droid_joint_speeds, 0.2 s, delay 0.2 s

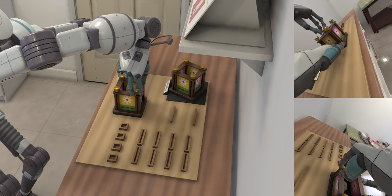R joints 157 -16 -111 64 114 -115 156, 696 235 141, 2 -3 -100, 4 -100 3, 10, tips 21 40 153, 33 64 154, 9 78 155. L joints 15 69 37 130 90 -71 -23, 545 413 0, 18 5 -98, -65 75 -8, 36, tips 73 -128 92, 38 -177 119, 6 -190 125. Torso joints 284. Base. Camera 1351 -858 1114, -39 68 -62, 87 49 0

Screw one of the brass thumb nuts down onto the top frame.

[0.00, 0.00, 0.00, 0.00, 0.00, 0.00, 0.00, 0.82, 0.000, -0.030, 0.001, 0.003, 0.033, 0.000, 0.001, 0.022, 0.000, 0.00, 0.00, 0.00, 0.00, 0.00, 0.00, 0.00, 0.83, 0.000, 0.000, 0.000, 0.000, 0.000, 0.000, 0.000, 0.000, 0.000, 0.000, 0.000, 0.000, 0.00]
